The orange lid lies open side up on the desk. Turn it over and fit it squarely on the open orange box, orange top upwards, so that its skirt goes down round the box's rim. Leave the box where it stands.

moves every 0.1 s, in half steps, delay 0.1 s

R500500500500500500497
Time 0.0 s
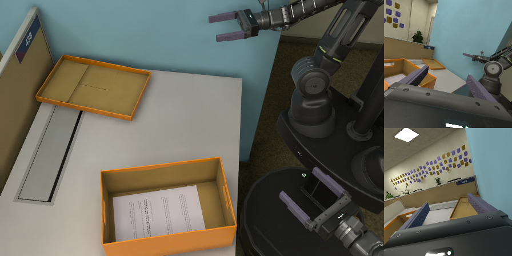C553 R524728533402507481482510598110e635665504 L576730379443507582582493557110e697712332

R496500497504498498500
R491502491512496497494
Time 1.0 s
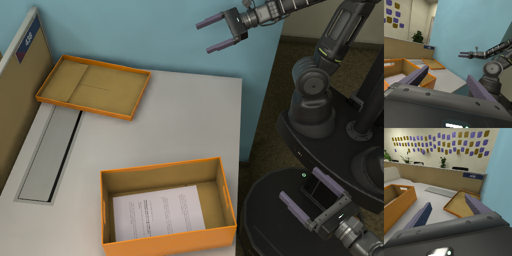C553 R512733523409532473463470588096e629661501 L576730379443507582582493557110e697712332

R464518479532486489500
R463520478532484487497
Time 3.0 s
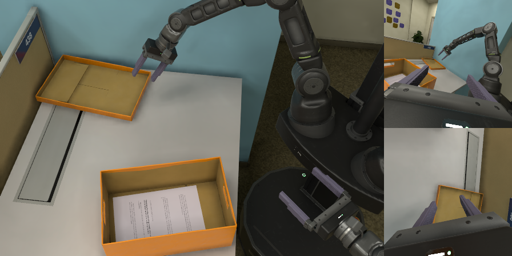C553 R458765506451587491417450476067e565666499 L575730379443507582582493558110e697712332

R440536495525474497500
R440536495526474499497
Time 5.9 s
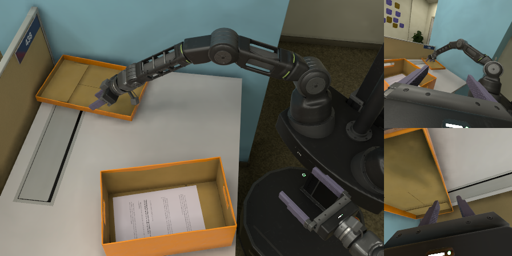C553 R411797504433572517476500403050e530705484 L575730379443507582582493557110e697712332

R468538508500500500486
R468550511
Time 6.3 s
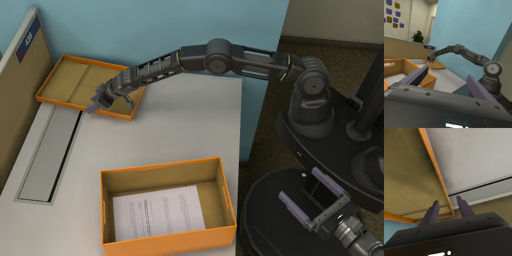C553 R405807506433572517476500403041e527721486 L575730379443507582582493557110e697712332

R495526503
R501512502
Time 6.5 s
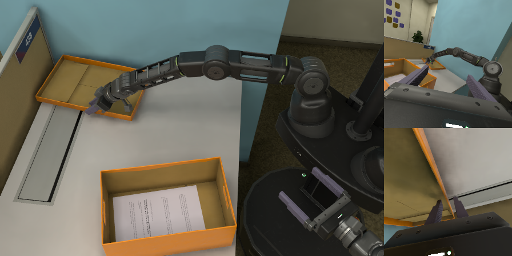C553 R404810506433572517476500403026e526726487 L575730379443507582582493557110e697711332

hold
hold
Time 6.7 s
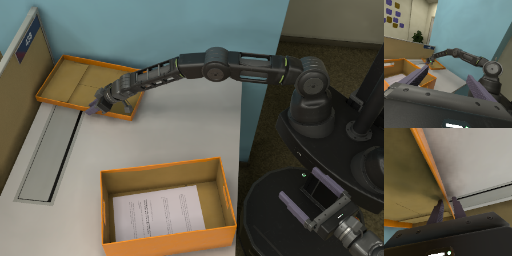C553 R404811506433572517476500403026e526726487 L575730379443507582582493557110e697712332

R500496500500500500474
hold
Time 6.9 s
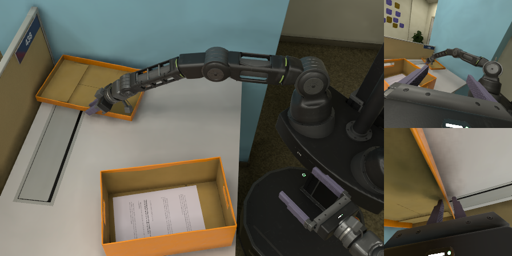C553 R404811506433572517476500403026e526727487 L575730379443507582582493557110e697712332

R503498501
hold
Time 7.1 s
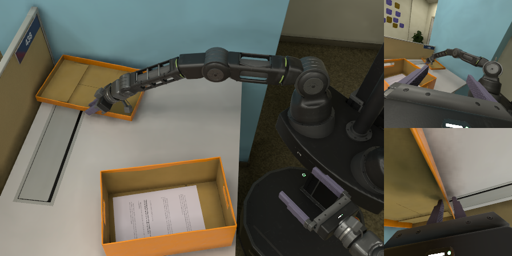C553 R404811507433572517476500403026e526727487 L575730379443507582582493557110e697712332

hold
hold
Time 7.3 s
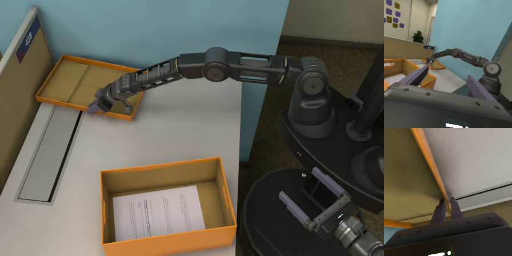C553 R404811506433572517476500403008e526727487 L575730379443507582582493557110e697712332

hold
hold
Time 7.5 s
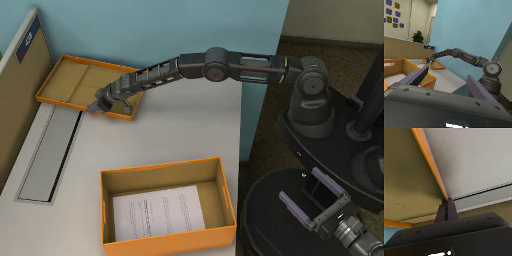C553 R404811506433572517476500403003e526727487 L575730379443507582582493557110e697712332

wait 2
R505478496 L503494496497496499500
R511456490 L503490492494492501496
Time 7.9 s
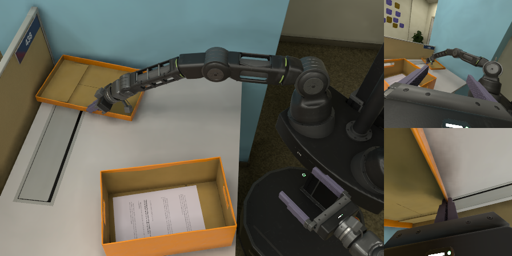C553 R404811506433572517476500403003e526725487 L575730379443507582581493558110e698711333

R519440480507498497500 L503486488491486500500
R531436468514498493500 L503482483488484499494
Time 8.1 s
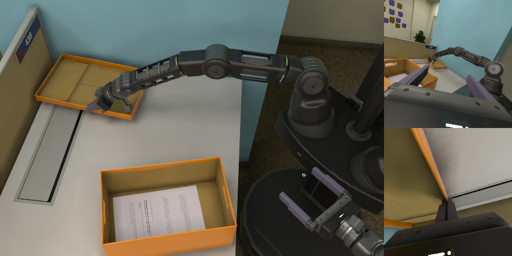C553 R405805505433572517476500403003e527717485 L575729378439510579579495561110e701708335

R540432459524496489500 L500482480488482499500
R550432452531492486500 L498482481488482499500
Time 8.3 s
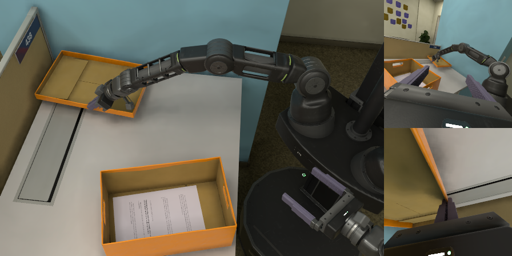C553 R409798501435573521477507403003e529708478 L575727376434514574575497567104e704704338

R556432445533490485500 L498480481488482497500
R559434441533490485500 L499480483488482497496
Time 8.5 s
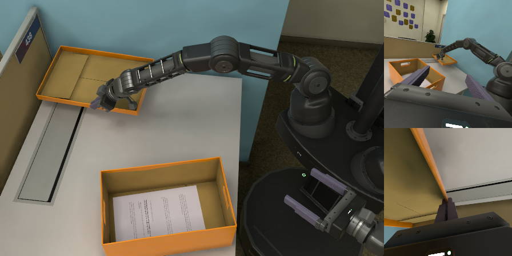C553 R414791495438574527481519404003e532700470 L575725374430518569570500572104e706700342

R559436437533486485500e538444440 L495482485486482498500
R558440435533484485500e542448447 L492482484486482498500
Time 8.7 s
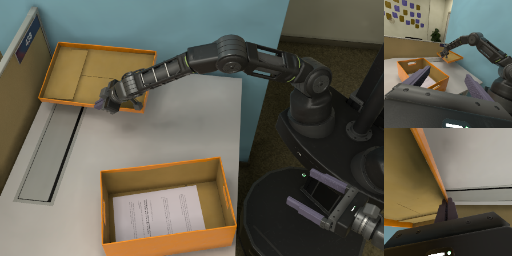C553 R421784488441574533487531406003e537693463 L574723372425522563565503576100e708696345

R557444438533484487500e542456449 L493480486488482497500
R554444437533482487500e543462451 L493480486488482497495
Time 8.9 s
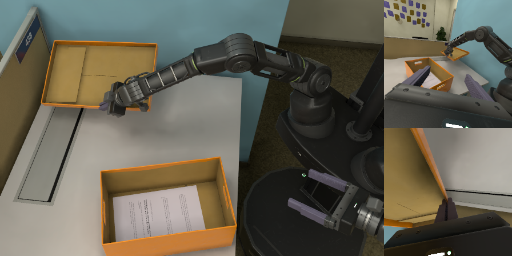C553 R427778481443573538495543410003e542687458 L573721370421526556559506580100e709692349

R551448439532482489500 L490480487488484497500
R548450442532480492500 L487480486485484496500
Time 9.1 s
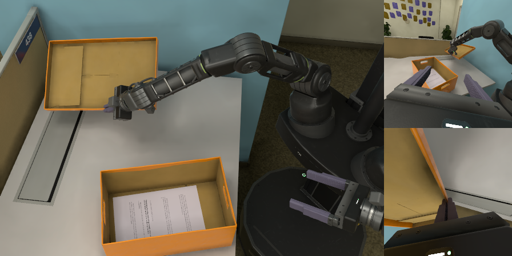C553 R432772474443571542503553415003e547683453 L572719368418530549554510584095e710689353

R544454444532480492500 L487482486485482496500
R542456447532480492500 L486482489487482495496
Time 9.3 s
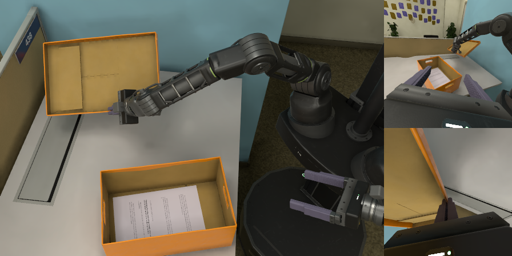C553 R438767468442567546512562423003e552680449 L570717367416534542549514586095e710684357

R537460452532480494500 L483480488486484493500
R534462455531480496500 L481478487484486494500
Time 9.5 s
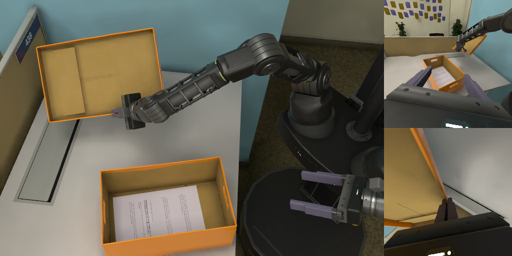C553 R442763462440564549519571432003e556678445 L568715365414538535543517588091e708679361

R532464456530480497500 L479478488484486494500
R529466458530480497500 L478480491484486494496
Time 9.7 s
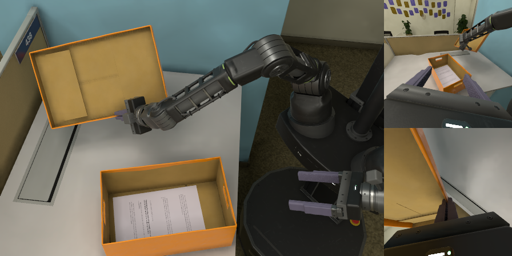C553 R445759457437559551526577442003e560677442 L566713364414542528539521589091e706675365

R526468461531480496500 L474478492484486494500
R525472464532478498500 L468476493483486492500
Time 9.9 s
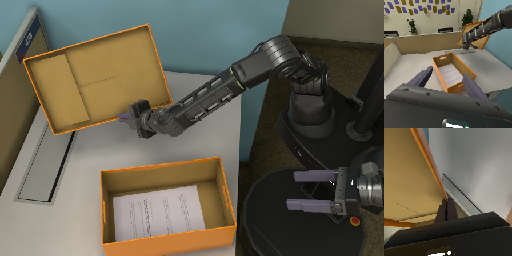C553 R448755452434554552531583454003e564676440 L563711362413546520535526590087e703671369

R522472467530480499500 L464478495482488491500
R520472468530480499500 L461476496482492491496
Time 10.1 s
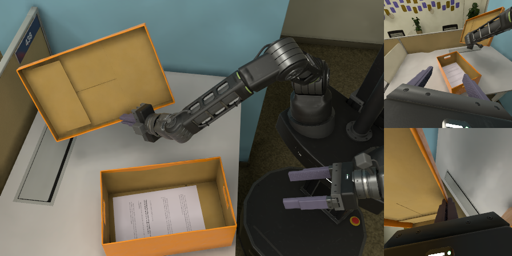C553 R451752448430548553535588467003e567675437 L559708361414550513531531590087e698666373

R520474468530480499500 L454474497481494491500
R519476469529480502500 L450476501481498491500
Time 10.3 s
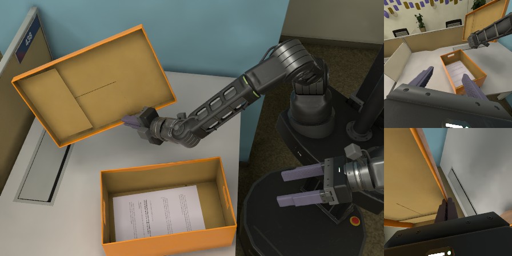C553 R453749445426543552538590481003e570674435 L554705361416554507530536588083e692662375

R516478473529480502500 L447476505481502491500
R514478474531480501500 L445476506481506493496
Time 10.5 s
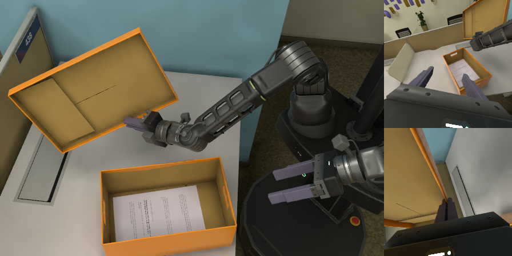C553 R455747441422537550539592494003e574674433 L548703361418557503532541585083e685659376

R513478476531482501500 L446480508484512494500
R513480476529482502500 L449482509485516496500
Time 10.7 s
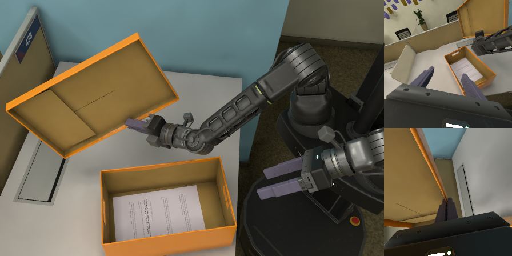C553 R456745438418531548539592509003e576675431 L542701361420560502536546581079e678657377

R512482479529482502500 L452484511486518498500
R512482479530480503500 L458486513488518499495
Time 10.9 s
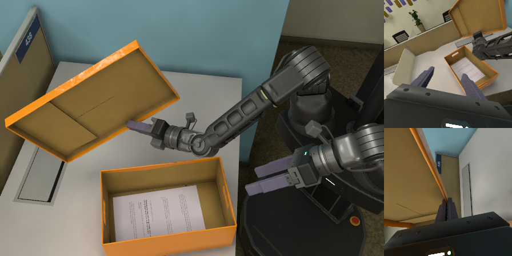C553 R457743435415525545538590522003e579675429 L536699362421561503542549576079e671656378

R510482480530480503500 L461490512491518500500
R509484481529482502500 L464490513492520502500
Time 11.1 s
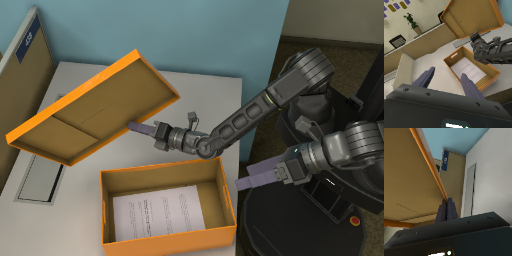C553 R458741433411519541535587536003e582675427 L531698364422562506547552571074e666656378

R508486483531482501500 L467492513490522502500
R508486483532482503500 L470494512492520502496
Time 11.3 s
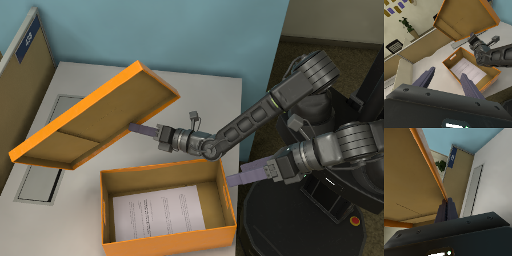C553 R459740430408515537532581548003e584676426 L527697365423562511553554565074e661656378

R508486483529482504500 L473494513493520503500
R508488483529482504500 L475494512493522503500
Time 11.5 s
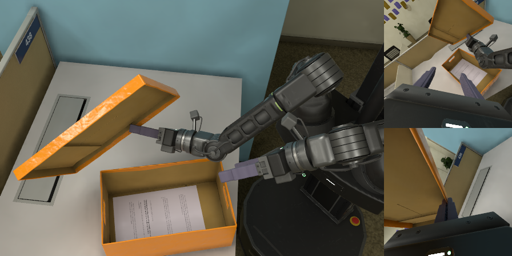C553 R460738428406510531528575560003e586676425 L524697366423562515557557559070e657657378

R507490486530482503500 L476496511494522505500
R506490489530484503500 L476496511494520505496
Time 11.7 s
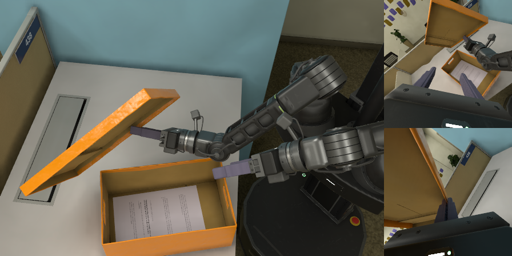C553 R460737426403506525522567570003e588677423 L521696367424562520561559552070e653657377

R506492489530484503500 L479496512495520504500
R504492489530482503500 L482498513495522504500
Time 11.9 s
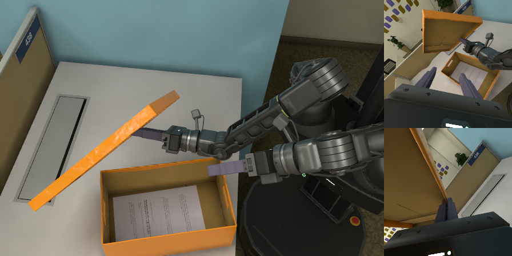C553 R461737425402502519517558579003e589678422 L518696368425561524564561546066e650658376

R504492489530482503500 L484500512494522505500
R505494491531484505500 L484500512494520505500
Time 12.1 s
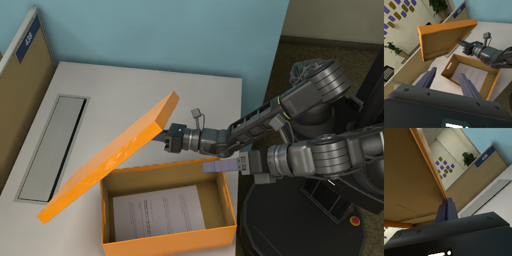C553 R461736423401500512510548587003e590678422 L516696370426560529567563539066e646659375

R503494492531484505500 L485498511496520506500
R503496492530484503500 L485500511496520506497
